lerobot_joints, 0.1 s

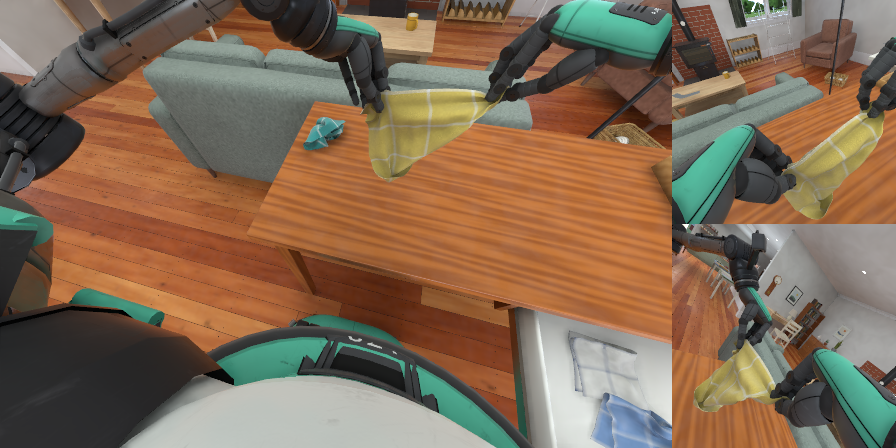R joints 90 73 -75 118 115 -35 -23, 489 -116 1084, 23 42 -88, 47 74 48, 0, tips 11 41 124, 24 48 125, 4 52 126, -12 47 121, -28 49 109. L joints 82 54 -64 119 74 -63 63, 487 49 1050, -10 -47 -88, -98 19 1, 0, tips 16 -40 125, 23 -53 126, 4 -46 125, -12 -47 122, -28 -49 109. Torso joints 245. Base. Head 15 54. Camera 121 19 1279, 46 15 -87, 26 -97 -3
{"right_j1.pos": 90.3, "right_j2.pos": 73.2, "right_j3.pos": -75.2, "right_j4.pos": 118.2, "right_j5.pos": 115.1, "right_j6.pos": -35.3, "right_j7.pos": -23.5, "right_grip.pos": 0, "right_thumb_x.pos": 11.5, "right_thumb_y.pos": 40.8, "right_thumb_z.pos": 124.3, "right_index_x.pos": 23.6, "right_index_y.pos": 47.7, "right_index_z.pos": 124.9, "right_middle_x.pos": 4.5, "right_middle_y.pos": 52.3, "right_middle_z.pos": 126.2, "right_ring_x.pos": -12.5, "right_ring_y.pos": 46.5, "right_ring_z.pos": 121.2, "right_little_x.pos": -27.9, "right_little_y.pos": 48.6, "right_little_z.pos": 109.1, "left_j1.pos": 81.7, "left_j2.pos": 53.8, "left_j3.pos": -64.0, "left_j4.pos": 118.9, "left_j5.pos": 73.6, "left_j6.pos": -63.2, "left_j7.pos": 63.0, "left_grip.pos": 0, "left_thumb_x.pos": 16.0, "left_thumb_y.pos": -39.7, "left_thumb_z.pos": 124.6, "left_index_x.pos": 23.3, "left_index_y.pos": -52.7, "left_index_z.pos": 126.4, "left_middle_x.pos": 4.1, "left_middle_y.pos": -46.2, "left_middle_z.pos": 125.1, "left_ring_x.pos": -12.4, "left_ring_y.pos": -47.3, "left_ring_z.pos": 122.0, "left_little_x.pos": -28.1, "left_little_y.pos": -49.0, "left_little_z.pos": 109.5, "t1.pos": 244.5, "forward.pos": 0.0, "left.pos": 0.0, "turn_left.pos": 0.0, "pan.pos": 15.1, "tilt.pos": 54.0}

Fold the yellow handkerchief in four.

{"right_j1.pos": 92.4, "right_j2.pos": 75.2, "right_j3.pos": -78.5, "right_j4.pos": 123.1, "right_j5.pos": 100.2, "right_j6.pos": -31.2, "right_j7.pos": -4.3, "right_grip.pos": 0, "right_thumb_x.pos": 17.3, "right_thumb_y.pos": 58.8, "right_thumb_z.pos": 117.6, "right_index_x.pos": 20.3, "right_index_y.pos": 37.8, "right_index_z.pos": 120.8, "right_middle_x.pos": 4.7, "right_middle_y.pos": 45.8, "right_middle_z.pos": 123.0, "right_ring_x.pos": -12.5, "right_ring_y.pos": 46.5, "right_ring_z.pos": 121.2, "right_little_x.pos": -27.9, "right_little_y.pos": 49.4, "right_little_z.pos": 109.1, "left_j1.pos": 85.6, "left_j2.pos": 51.7, "left_j3.pos": -64.0, "left_j4.pos": 117.9, "left_j5.pos": 74.5, "left_j6.pos": -68.9, "left_j7.pos": 59.4, "left_grip.pos": 0, "left_thumb_x.pos": 16.8, "left_thumb_y.pos": -60.2, "left_thumb_z.pos": 116.5, "left_index_x.pos": 20.2, "left_index_y.pos": -39.2, "left_index_z.pos": 121.4, "left_middle_x.pos": 4.6, "left_middle_y.pos": -41.9, "left_middle_z.pos": 122.8, "left_ring_x.pos": -12.4, "left_ring_y.pos": -47.2, "left_ring_z.pos": 122.0, "left_little_x.pos": -28.0, "left_little_y.pos": -49.0, "left_little_z.pos": 109.5, "t1.pos": 244.5, "forward.pos": 0.2, "left.pos": 0.1, "turn_left.pos": 0.0, "pan.pos": 15.0, "tilt.pos": 54.0}
